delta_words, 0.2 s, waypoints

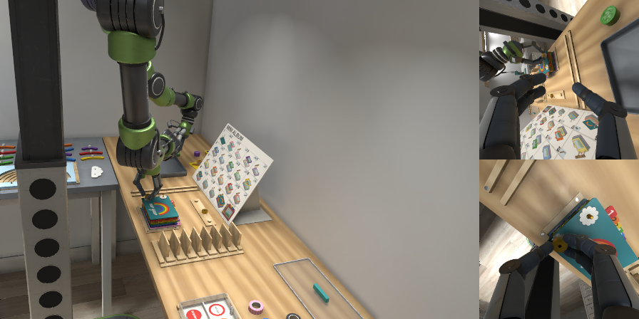R -257 757 1357, 1 100 -1, 97 -1 -26, 14, tips 0 -17 144, 12 14 146, -12 14 146. L -199 680 1654, -20 50 -84, 4 86 51, 40, tips 0 29 146, 12 -28 147, -12 -28 147. Base. Camera 1629, 5 39 92, 99 -12 0

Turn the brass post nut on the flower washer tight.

R right 0 tipaway 1 cw 34 close 14t500513495i500490496m500491497 L right 0 open 1t500499500i500501500m500501500 B500500500
